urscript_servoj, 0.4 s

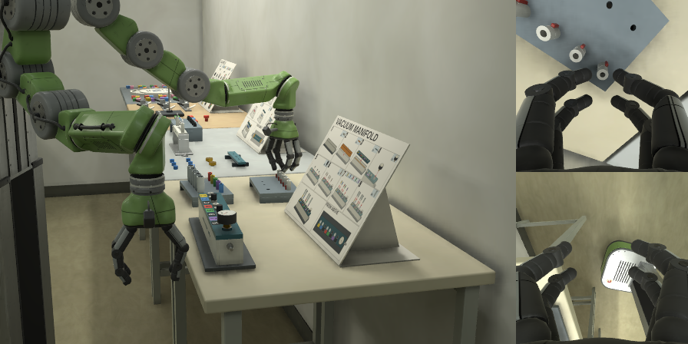R joints 43 -27 81 43 139 120 -99, 367 -461 935, 0 0 -100, -96 -27 0, 68, tips 18 -42 146, 18 42 146, -18 42 146, -18 -42 147. L joints 30 46 -4 52 142 115 71, 573 478 915, 0 0 -100, -75 66 0, 23, tips 18 20 147, 18 -20 147, -18 -20 146, -18 20 146. Torso joints 819. Base. Camera 634 -1548 1384, -7 97 -23, 100 7 0
servoj([0.7450, -0.4731, 1.4121, 0.7557, 2.4273, 2.0902, -1.7293]) # right
rq_move(118) # right
set_thumb([0.018, -0.042, 0.146]) # right
set_index([0.018, 0.042, 0.146]) # right
set_middle([-0.018, 0.042, 0.146]) # right
set_ring([-0.018, -0.042, 0.147]) # right
servoj([0.5186, 0.8016, -0.0766, 0.9049, 2.4826, 1.9987, 1.2457]) # left
rq_move(208) # left
set_thumb([0.018, 0.020, 0.147]) # left
set_index([0.018, -0.020, 0.147]) # left
set_middle([-0.018, -0.020, 0.146]) # left
set_ring([-0.018, 0.020, 0.146]) # left
set_torso([0.819])
set_base([0.000, 0.000, 0.0000])

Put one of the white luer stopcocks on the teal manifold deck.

rq_move(117) # right
servoj([0.5186, 0.8093, -0.0912, 0.8820, 2.5077, 1.9525, 1.2704]) # left
rq_move(207) # left
set_thumb([0.018, 0.019, 0.146]) # left
